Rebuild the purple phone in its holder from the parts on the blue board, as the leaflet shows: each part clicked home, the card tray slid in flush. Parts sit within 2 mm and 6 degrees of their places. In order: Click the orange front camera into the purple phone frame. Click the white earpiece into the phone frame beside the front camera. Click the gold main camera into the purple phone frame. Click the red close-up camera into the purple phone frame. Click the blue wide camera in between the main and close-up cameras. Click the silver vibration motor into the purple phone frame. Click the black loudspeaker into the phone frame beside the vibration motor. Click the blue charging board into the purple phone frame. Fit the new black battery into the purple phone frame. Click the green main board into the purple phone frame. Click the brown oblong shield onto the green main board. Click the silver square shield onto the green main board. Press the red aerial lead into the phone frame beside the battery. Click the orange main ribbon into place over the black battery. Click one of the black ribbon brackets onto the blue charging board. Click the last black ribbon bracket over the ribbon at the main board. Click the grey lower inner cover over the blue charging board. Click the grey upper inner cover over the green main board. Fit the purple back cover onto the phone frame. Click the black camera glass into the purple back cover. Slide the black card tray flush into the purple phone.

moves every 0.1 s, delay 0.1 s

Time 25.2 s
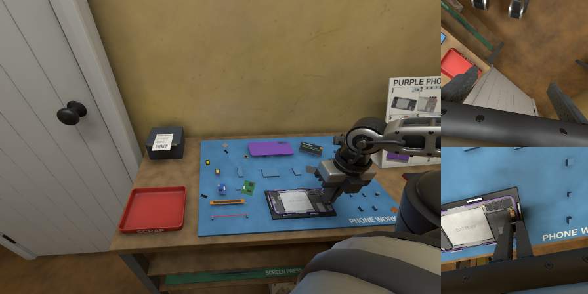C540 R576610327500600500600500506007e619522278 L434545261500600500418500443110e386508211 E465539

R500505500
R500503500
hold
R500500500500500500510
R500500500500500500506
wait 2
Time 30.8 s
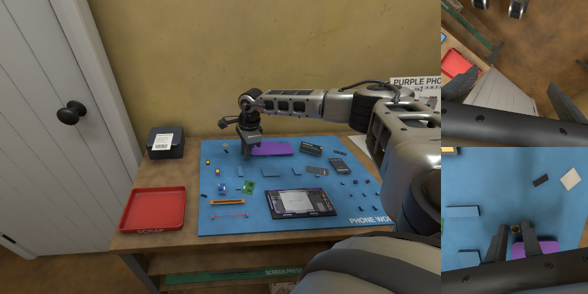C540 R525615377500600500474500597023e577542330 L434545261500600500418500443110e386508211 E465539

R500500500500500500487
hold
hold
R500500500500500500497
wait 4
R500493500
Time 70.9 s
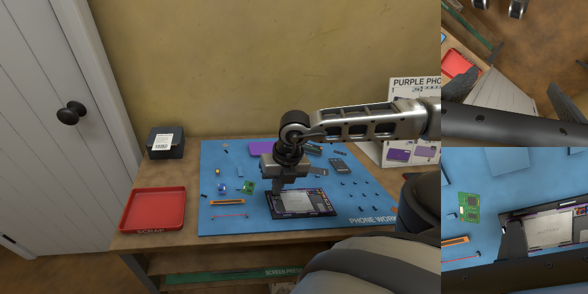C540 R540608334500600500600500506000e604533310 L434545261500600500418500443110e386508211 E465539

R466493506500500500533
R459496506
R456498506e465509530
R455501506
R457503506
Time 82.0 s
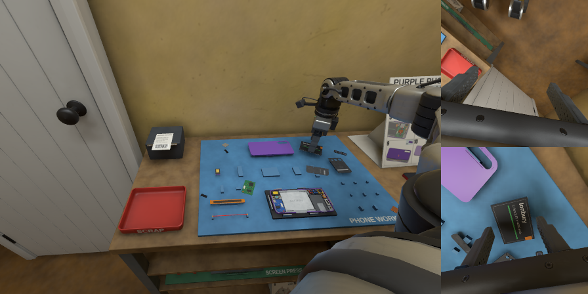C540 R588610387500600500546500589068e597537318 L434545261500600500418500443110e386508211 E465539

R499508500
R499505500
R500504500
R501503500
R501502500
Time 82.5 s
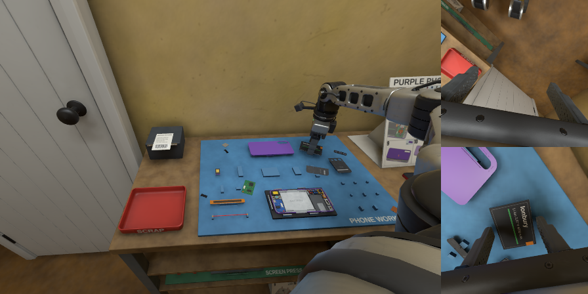C540 R588613387500600500545500589068e596538318 L434545261500600500418500443110e386508211 E465539

hold
hold
R500500500500500500484
hold
hold
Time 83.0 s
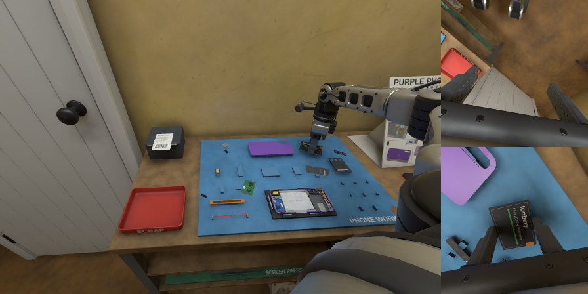C540 R588614387500600500545500589057e596538318 L434545261500600500418500443110e386508211 E465539

hold
R500500500500500500494
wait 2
R500496500
R499492499
R497490495500499500500
R494488489500497500500
R488488479500494500500
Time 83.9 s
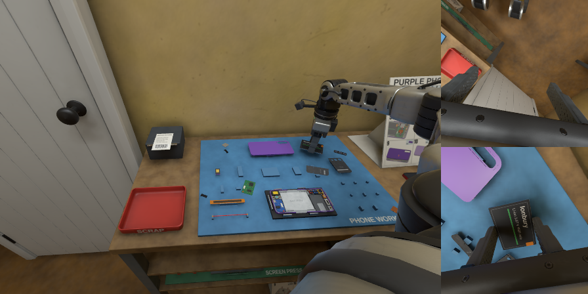C540 R586609383501600500542500591057e599536316 L434545261500600500418500443110e386508211 E465539

R483490469500491500500
R478493460500490501500
R476495455499490501500
R475497454499490500500
R474498454499490500500e514493480
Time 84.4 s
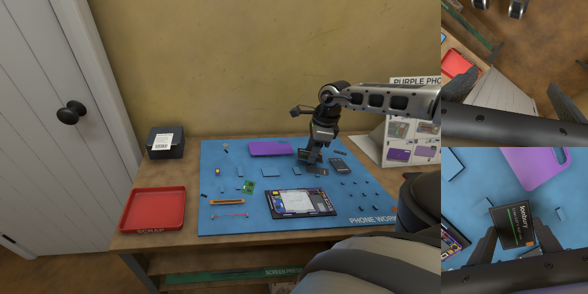C540 R575606363501600500526499597057e609530303 L434545261500600500418500443110e386508211 E465539

R474499453499490500500e511497482
R474501453499490501500
R475503454500490501500
R475504455500491500500
R479505461499491500500
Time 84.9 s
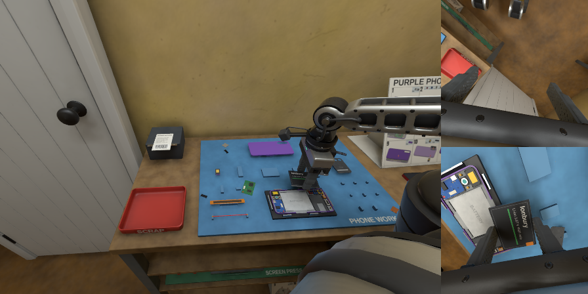C540 R560607335500600501505499600057e614527295 L434545261500600500418500443110e386508211 E465539

R484507470499491500500
R489507482499493500500
R494506490500495500500
R498504496
hold
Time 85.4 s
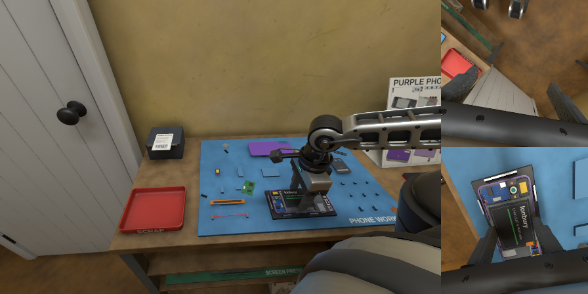C540 R556610328500600500496500600057e613527295 L434545261500600500418500443110e386508211 E465539

hold
hold
R500502500
R500505500
R501505500
R501504500
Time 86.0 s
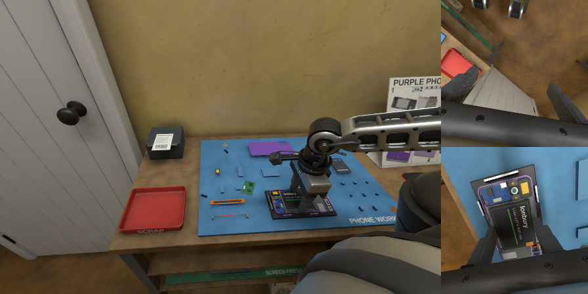C540 R556612328500600500496500600057e613527296 L434545261500600500418500443110e386508211 E465539

R500505500
R500506500
R501508500
R501511499
R502510499499499500500
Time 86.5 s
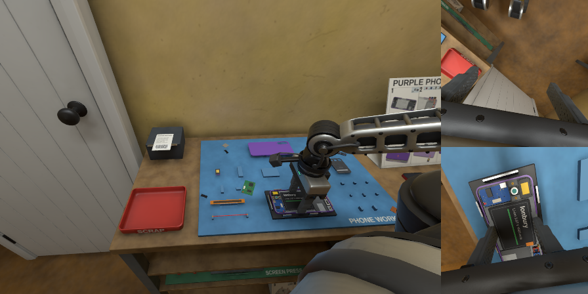C539 R556613328500600501496499600057e613527297 L434545261500600500418500443110e386508211 E465539

hold
hold
R501505500
R500502500
R500501500
R500501500500500500510
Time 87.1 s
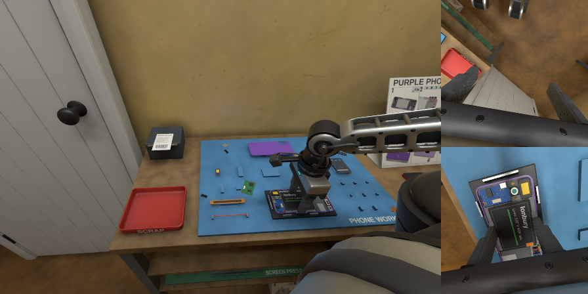C540 R556612328500600500495500600057e613527296 L434545261500600500418500443110e386508211 E465540

R500501500500500500509
hold
hold
R501500500
R501496500
R499490500
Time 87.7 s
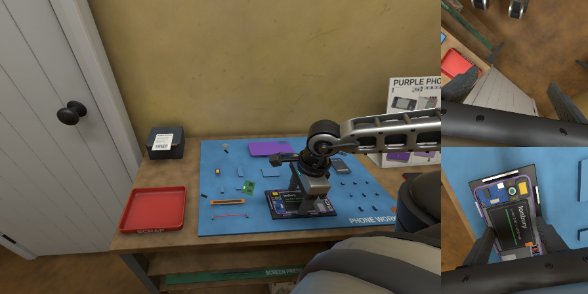C540 R556612328500600500495500600066e613527296 L434545261500600500418500443110e386508211 E465539

R492487503500502500500
R484487507500504500500
R473490513500508500500
R463494518500512500496
R455498520500514500500
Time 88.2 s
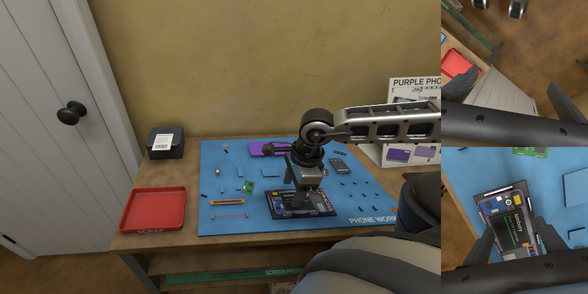C540 R547606332500600500505500600066e608531305 L434545261500600500418500443110e386508211 E465539

R453501521500514500500
R459505519500514500500
R468508515500513500500
R481509509501509500500e481506515
R491508504501506501500e490501507
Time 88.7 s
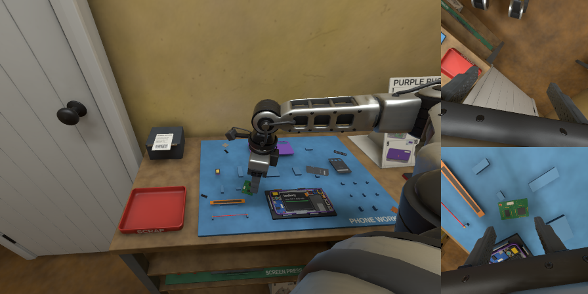C540 R525609342501600500531500595062e592539321 L434545261500600500418500443110e386508211 E465539

R497505501
hold
hold
hold
R500505500
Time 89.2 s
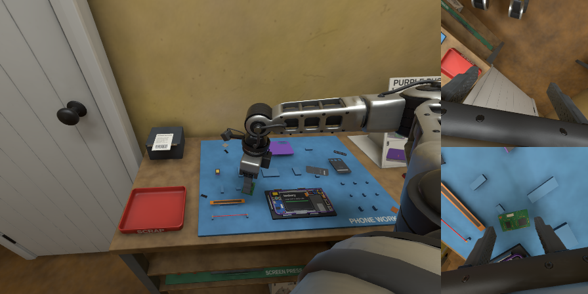C540 R524610343500600500533500594062e592539322 L434545261500600500418500443110e386508211 E465539

R500510500
R500512500500500499500
R500512500
R500509500
R500505500
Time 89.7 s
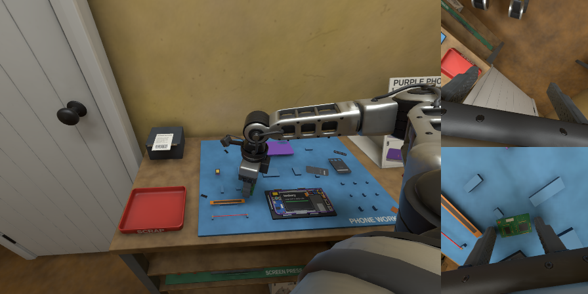C540 R524616343500600500533500594062e590541323 L434545261500600500418500443110e386508211 E465540

R500502500
R500502500500500500491
hold
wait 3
R501502502
R502502505500501500500
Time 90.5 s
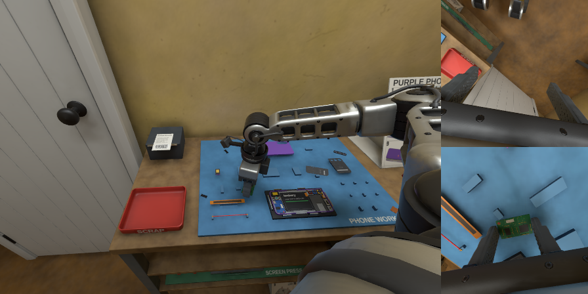C540 R524616342500600500533500594053e590541323 L434545261500600500418500443110e386508211 E465539

R504502509
R506502513500502500500
R507502515500502500500
R507502515500502500500
R505502512
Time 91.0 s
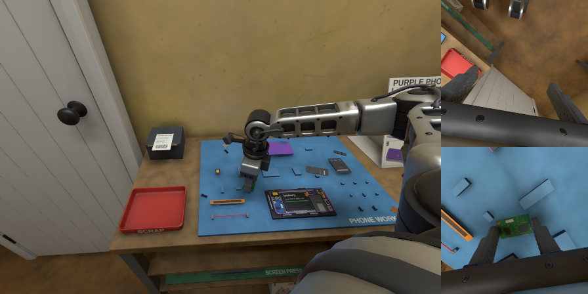C540 R526616348500600500536500593052e591541323 L434545261500600500418500443110e386508211 E465539

R504502508
R502502505501497500500
R502502503500493500500
R501502501500487500500
R500502500500482500500
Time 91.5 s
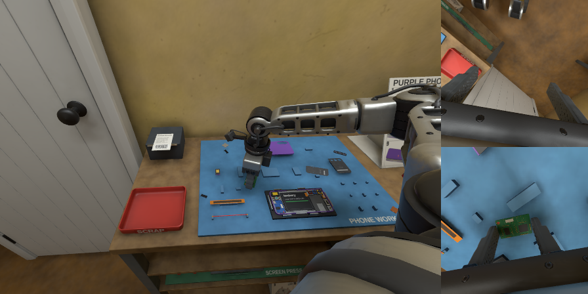C540 R527616350500600500529500596053e591540322 L434545261500600500418500443110e386508211 E465539

R500502500500479500500
R501502500500479500500
R501502500500484500500
R500502500500490500500
R500502501500495500500
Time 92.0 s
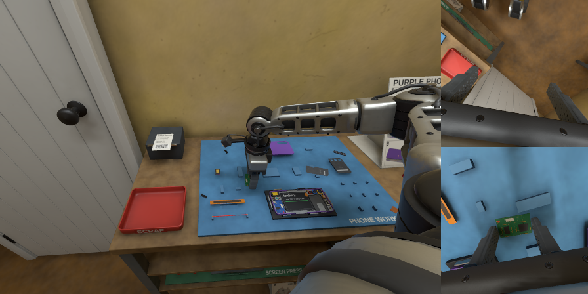C540 R527616350500600500497500600053e590541323 L434545261500600500418500443110e386508211 E465539

R500502503
R500502507
R499502511
R499502516
R499502516
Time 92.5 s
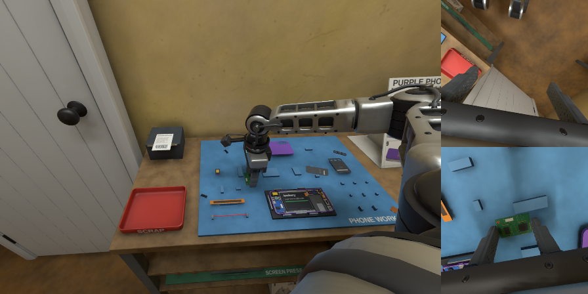C540 R527616354500600500494500600052e589541324 L434545261500600500418500443110e386508211 E465539

R499502517
R499502519
R499502519
R499502518
R499502517
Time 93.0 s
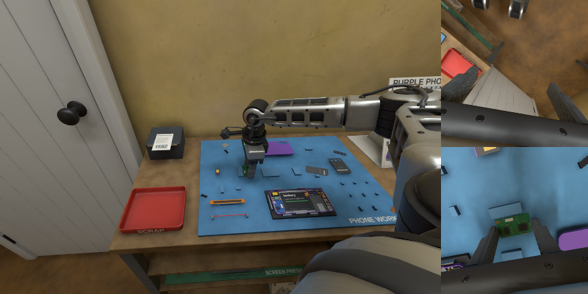C540 R526616363500600500494500600052e585542326 L434545261500600500418500443110e386508211 E465539

R499502517
R499502515
R500502512e492498505
R500502510
R500502507500499500500
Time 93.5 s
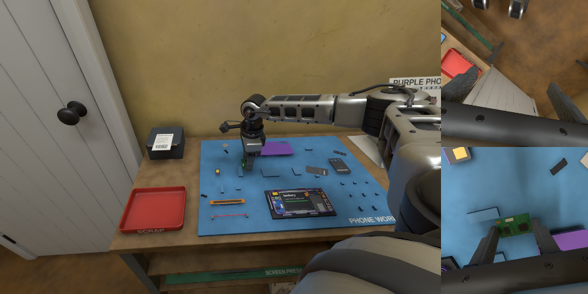C540 R526616370500600500494500600053e581542328 L434545261500600500418500443110e386508211 E465539

R500502502500496500500
R500502501500491500500
R500502500500482500500
R500502500500474500500
R500502500500470500500
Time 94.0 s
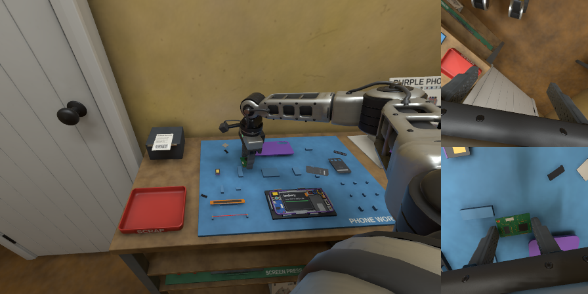C540 R526616371500600500469500595053e581542328 L434545261500600500418500443110e386508211 E465539

R500502499500470500500
R501502499500481500500
hold
hold
hold
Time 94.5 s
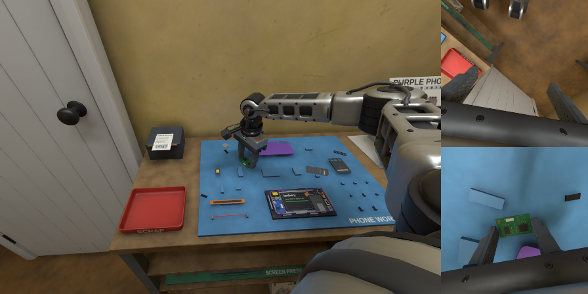C540 R526616371500600500443500582053e581542328 L434545261500600500418500443110e386508211 E465539

R500502500500486500500
R500502500500473500500
R501502500500469500500
R501502499500468500500
R501502500500468500500
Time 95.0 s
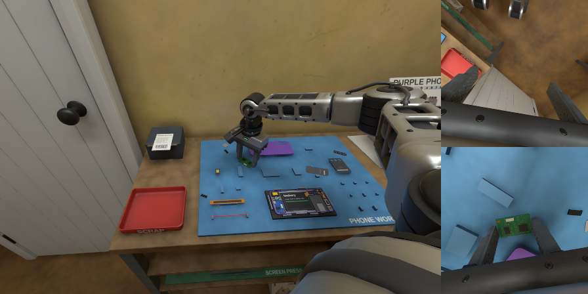C540 R526616371500600500414500550053e581542328 L434545261500600500418500443110e386508211 E465539

R500502500500468500500
R500502500500469500500
R501502499500471500500
R501502499500478500500
R500502499500487500500
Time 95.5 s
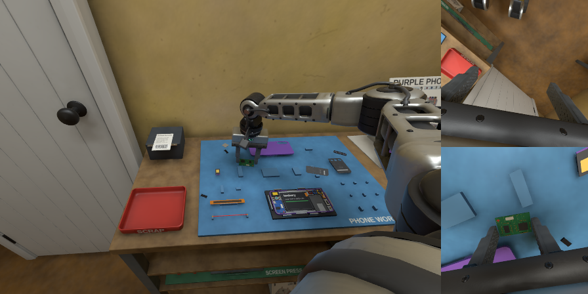C540 R526616371500600500400500502053e581542328 L434545261500600500418500443110e386508211 E465539

R498502499500494500500
R496502499
R492502499
R487502499
R482502498
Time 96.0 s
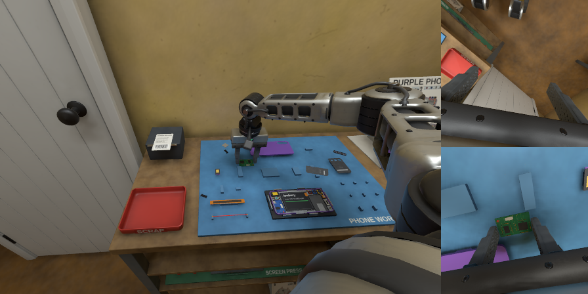C540 R523616371500600500400500494053e579543329 L434545261500600500418500443110e385508211 E465539

R480502498e487499506
R478502498
R478502498
R479502498
R480502498
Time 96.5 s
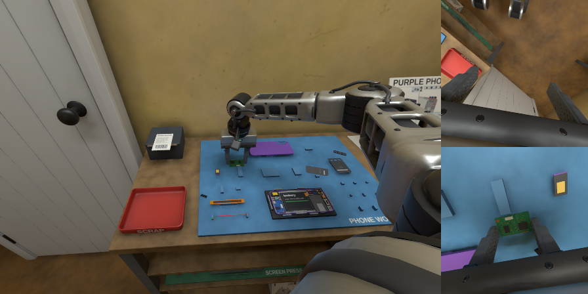C540 R514616370500600500400500494053e572543332 L434545261500600500418500443110e385508211 E465539

R480502498
R479502498
R479502498
R479502498
R480502498
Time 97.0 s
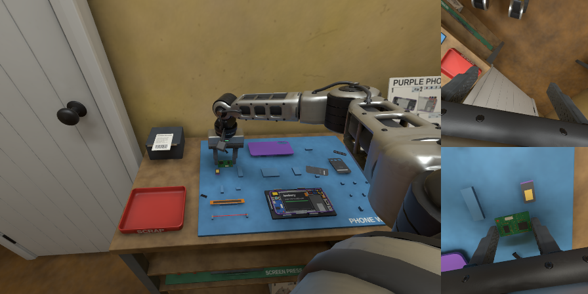C540 R504616370500600500400500494052e564544334 L434545261500600500418500443110e385508211 E465539

R480502498
R482502499
R481502498
R480502498
R481502499
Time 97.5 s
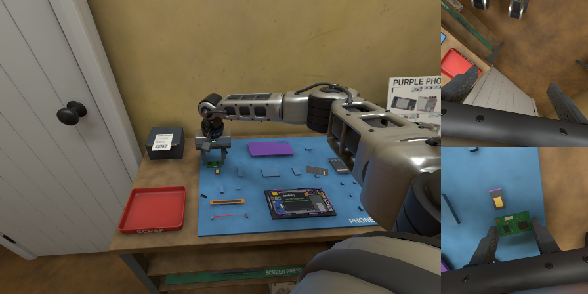C540 R494616369500600500400500494053e555545336 L434545261500600500418500443110e386508211 E465539

R484502499
R484502499
R490502499
R495502500
R498502500
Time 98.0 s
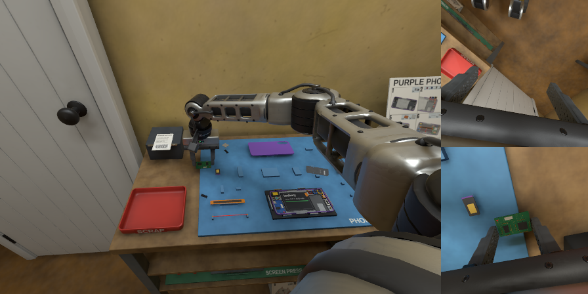C540 R487616369500600500400500494053e549546336 L434545261500600500418500443110e386508211 E465539

R500502500500500500504
hold
hold
hold
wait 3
R501497501
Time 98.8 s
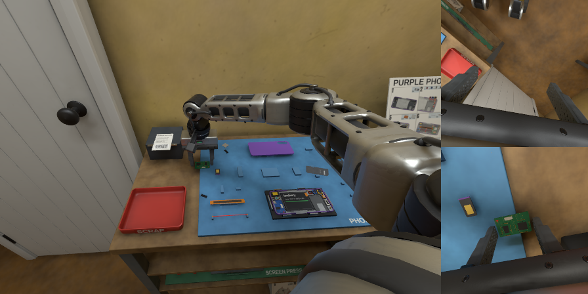C540 R486616368500600500400500494057e549546336 L434545261500600500418500443110e386508211 E465539

R501493501
R501490500
R501490500500501500500
R500493500500505500500
R499496500500511500487
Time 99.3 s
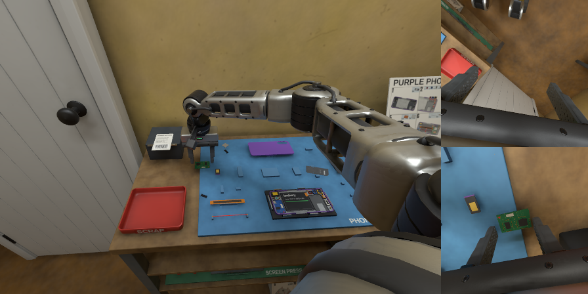C540 R486612369500600500400500495057e550544336 L434545261500600500418500443110e386508211 E465539

R498497500500520500500
R497496500500529500500
R497497500500535500500
R496497500500538500500
R495497499500538500500
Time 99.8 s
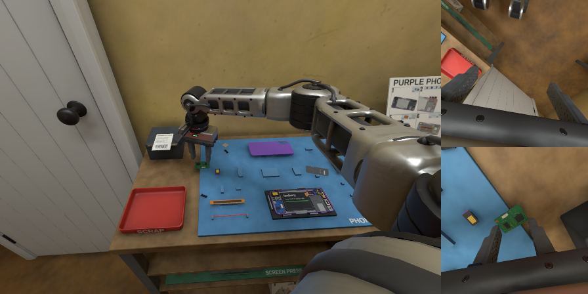C540 R485610368500600500410500544044e548544336 L434545261500600500418500443110e386508211 E465539

R494498499500538500500
R494499500500538500500
R494500500500538500500
R495501500501537500500
R496501500501533500500
